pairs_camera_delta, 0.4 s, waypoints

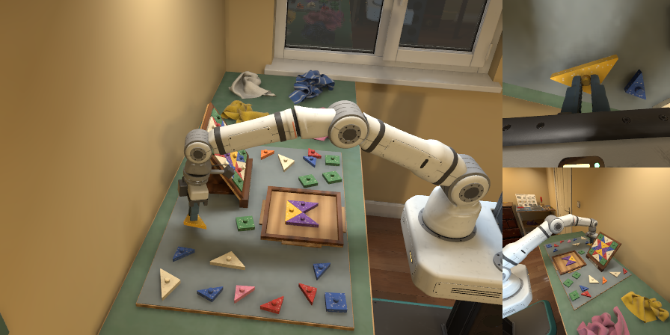R -162 130 1285, -13 82 55, 28 57 -77, 12. Base. Camera 925, 2 -81 -58

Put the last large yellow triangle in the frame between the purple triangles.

position x=+151 y=-29 z=+9 rotation rx=-0.2 ry=+12.8 rz=+9.4 grip=-4 | base forward=+0 left=+0 turn_left=+0.0
